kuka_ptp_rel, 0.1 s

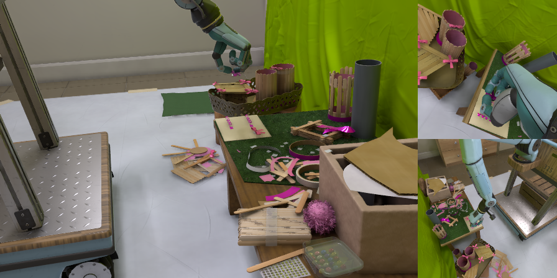R joints -6 62 13 130 28 -47 -10, 715 60 104, -8 0 -100, 99 -11 -8, 0, tips 18 37 106, 19 55 107, 7 44 64, -10 41 58, -22 41 52. Torso joints 324. Camera 430 -1150 458, 16 91 -39, 98 -20 -5

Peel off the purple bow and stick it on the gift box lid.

PTP_REL {A1 -2.61, A2 -0.05, A3 0.37, A4 -1.86, A5 3.78, A6 0.40, A7 -0.93}
